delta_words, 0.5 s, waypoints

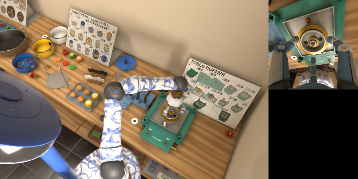R 227 1089 639, -1 100 1, 23 1 -97, 88, tips 0 -54 151, 45 26 151, -45 26 151. Base. Camera 2079, 1 81 58, 100 -1 0

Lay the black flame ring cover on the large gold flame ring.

R open 54t500470495i526515496m474516496 B500500500
